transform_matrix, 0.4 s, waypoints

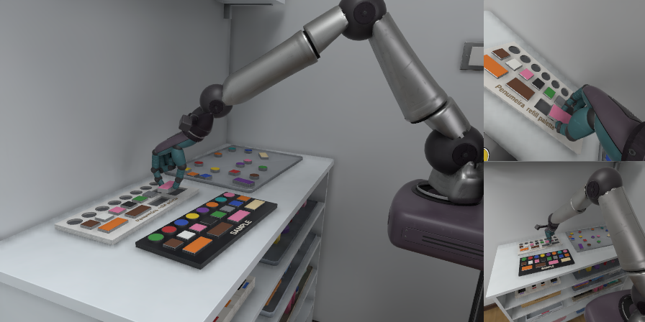R 642 263 52, -1 0 -100, 97 24 0, 12, tips 15 28 124, 15 66 125, 6 45 63, -10 43 56, -22 41 51. Base. Camera 36 931 362, 50 -83 -27, -85 -53 5
matrix: -0.238 0.971 -0.006 0.642 0.971 0.238 0.004 0.263 0.005 -0.005 -1.000 0.052; gripper: 0.012; thumb: 0.015 0.028 0.124; index: 0.015 0.066 0.125; middle: 0.006 0.045 0.063; ring: -0.010 0.043 0.056; little: -0.022 0.041 0.051
base: 0.000 0.000 0.000

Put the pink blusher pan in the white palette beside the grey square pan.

matrix: -0.151 0.989 0.005 0.646 0.989 0.151 0.000 0.295 -0.001 0.004 -1.000 0.041; gripper: 0.000; thumb: 0.016 0.039 0.121; index: 0.017 0.056 0.122; ring: -0.010 0.043 0.055; little: -0.021 0.041 0.052
